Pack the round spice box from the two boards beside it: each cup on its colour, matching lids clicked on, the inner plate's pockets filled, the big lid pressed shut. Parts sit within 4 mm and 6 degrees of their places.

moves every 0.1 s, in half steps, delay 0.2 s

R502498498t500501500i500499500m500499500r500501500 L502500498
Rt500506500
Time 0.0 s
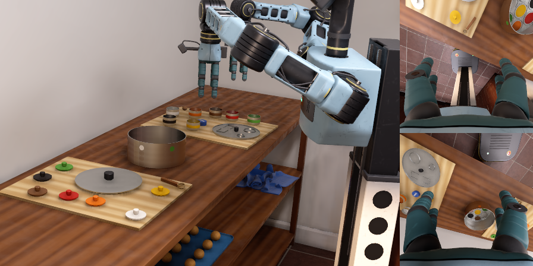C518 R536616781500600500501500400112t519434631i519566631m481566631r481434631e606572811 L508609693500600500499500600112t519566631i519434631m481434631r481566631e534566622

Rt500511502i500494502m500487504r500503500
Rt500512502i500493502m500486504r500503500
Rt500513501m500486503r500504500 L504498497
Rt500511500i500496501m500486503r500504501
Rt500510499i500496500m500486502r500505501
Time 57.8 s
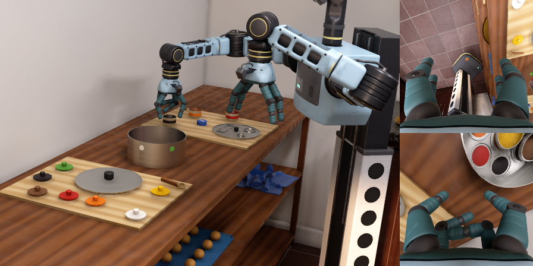C518 R478661800499600500413499450061t519461631i519538631m481481583r481506618e539601844 L538609635500600500422500563112t519566631i519434631m481434631r481566631e606584614

R540524652502416500500
R540522652502416500500
R540522652502418500500
R540522650502418500500
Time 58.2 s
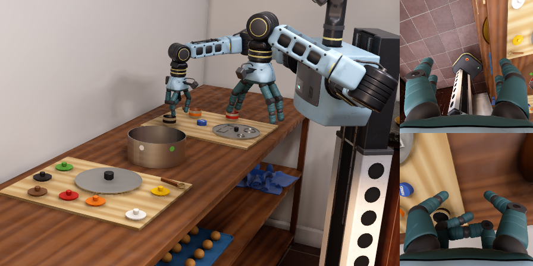C518 R485665826499600499447499415061t519461631i519538631m481481583r481506618e553601855 L538609635500600500422500563112t519566631i519434631m481434631r481566631e605584614

R540522650502418500500
R540522650502416500500
R540522650502416500500
R537520642502422500500
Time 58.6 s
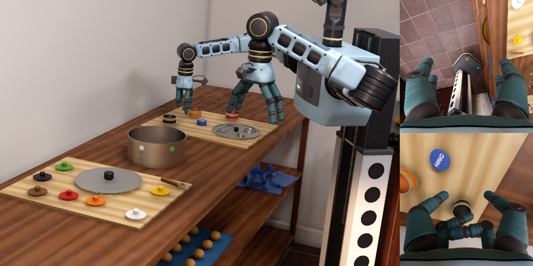C518 R491669852500600499493499400061t519461631i519538631m481481583r481506618e565600861 L538609635500600500422500563112t519566631i519434631m481434631r481566631e605584614

R533518629502428500500
R527514601502442502500
R521510574502458502500
R512504543502476502500
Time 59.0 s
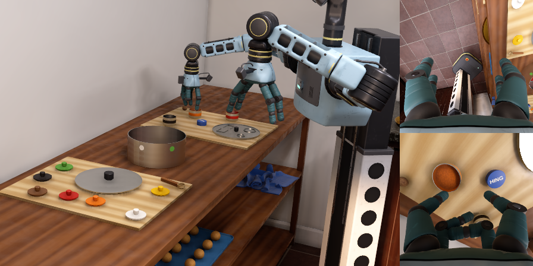C518 R497673876500600499538499407061t519461631i519538631m481481583r481506618e570599862 L538609636500600500422500563112t519566631i519434631m481434631r481566631e605584614

hold
hold
hold
hold
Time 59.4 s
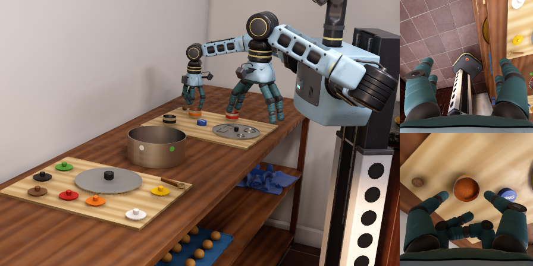C518 R499674883500600499551500414061t519461631i519538631m481481583r481506618e570599862 L538609636500600500422500563112t519566631i519434631m481434631r481566631e605584614

hold
R502498498
R501498496
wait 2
R502498498
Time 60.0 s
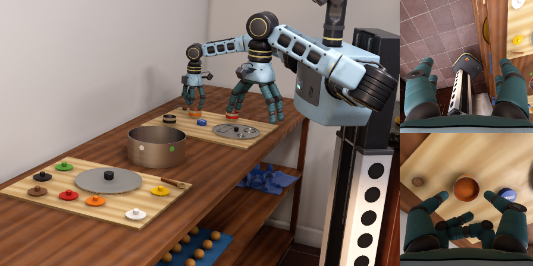C518 R499674883500600500551500414061t519461631i519538631m481481583r481506618e570599862 L538609636500600500422500563112t519566631i519434631m481434631r481566631e605584614

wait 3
R504512499
R504524499
R502532500
R502530500
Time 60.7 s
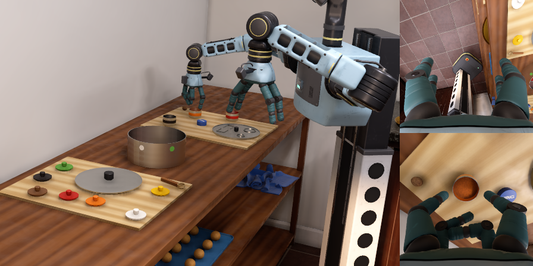C518 R499674883500600500551500414061t519461631i519538631m481481583r481506618e570599862 L538609635500600500422500563112t519566631i519434631m481434631r481566631e605584614

R502520500
hold
R502502500502500500500
hold
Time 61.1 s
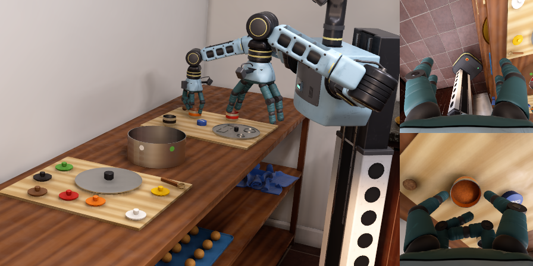C518 R499679883500600500551500414061t519461631i519538631m481481583r481506618e569600862 L538609636500600500422500563112t519566631i519434631m481434631r481566631e605584614

hold
hold
Rt500507500i500493500
hold
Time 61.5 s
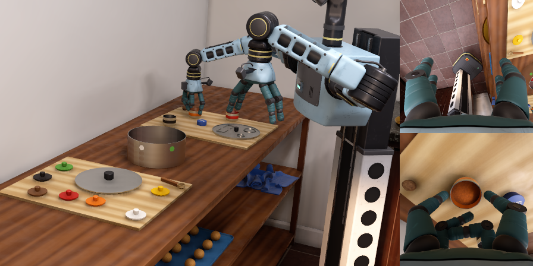C518 R499680883500600501551500414061t519461631i519538631m481481583r481506618e569600862 L538609635500600500422500563112t519566631i519434631m481434631r481566631e605584614

Rt500506500
Rt500503500i500496500
Rt500504500i500494501
Rt500506500i500492501
Rt500507500i500490500
Rt500508499i500489499
Ri500488498
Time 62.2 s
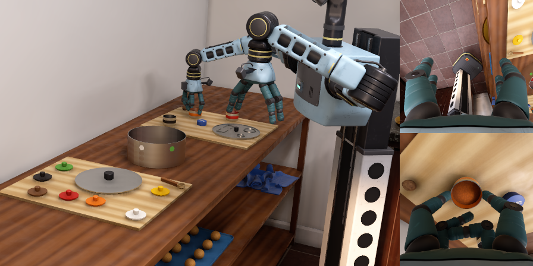C518 R499680883500600501551500414049t519468631i519533632m481481583r481506618e569600862 L538609635500600500422500563112t519566631i519434631m481434631r481566631e605584614

Rt500508498i500489498
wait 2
R500480486
R498462470500502500500
R493448436500506500500
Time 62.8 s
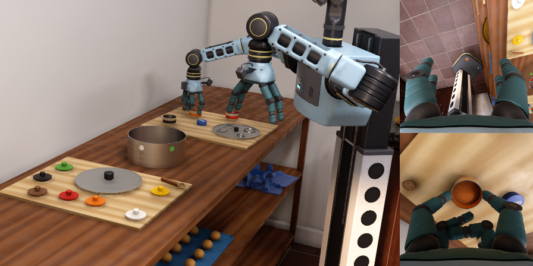C518 R499680883500600501551500414048t519469631i519533632m481481583r481506618e568600862 L538609635500600500422500563112t519566631i519434631m481434631r481566631e605584614

R490444404500512500500
R485450373498514500500
R483458357498516500500
R480464349498516500500
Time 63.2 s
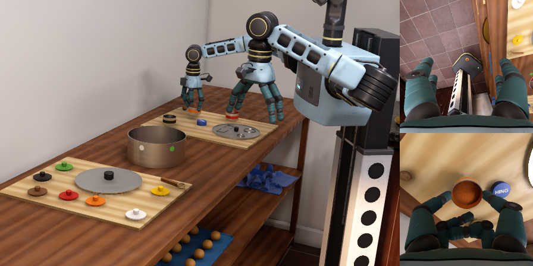C518 R498673874500600501548501412048t519469631i519533632m481481583r481506618e571599862 L538609636500600500422500563112t519566631i519434631m481434631r481566631e605584614

R479468345498516500500
R479470343498516498500
R481472343498518498500e441508480
R481470343498518498500e429506474
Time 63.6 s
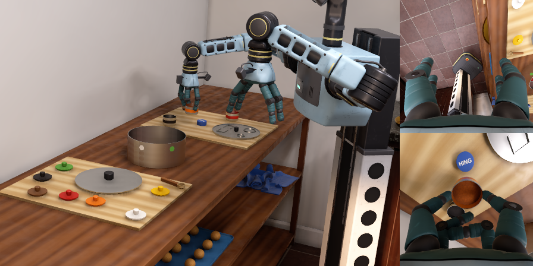C518 R494666849499600501540501408048t519469631i519533632m481481583r481506618e569599862 L538609635500600500422500563112t519566631i519434631m481434631r481566631e605584614

R481470343498518500500e422502467
R481470345500516500500
R481470345500516500500
R481470345498516500500
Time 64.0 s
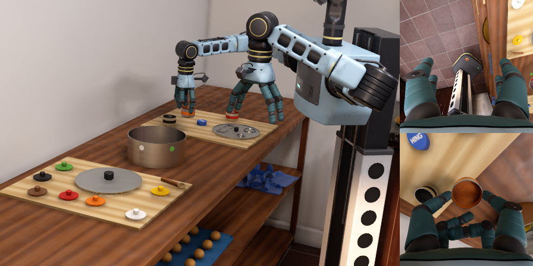C518 R490662823500600500530500405048t519469631i519533632m481481583r481506618e558600858 L538609635500600500422500563112t519566631i519434631m481434631r481566631e605584614

R481474345498516500500
R481480345498516500500e411498418
R482490347498516500500
R481500353498516500500
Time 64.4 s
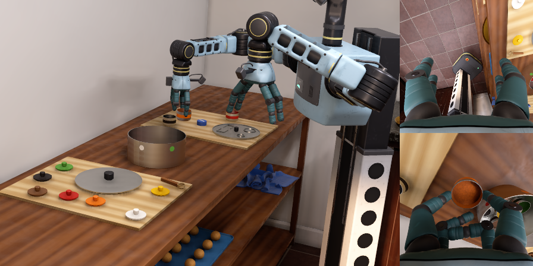C518 R487657796500600501520501402048t519469631i519533632m481481583r481506618e543601848 L538609635500600500422500563112t519566631i519434631m481434631r481566631e605584614

R485508367498516500500
R489510395498512502500
R493508424498508502500
R496504456498504502500
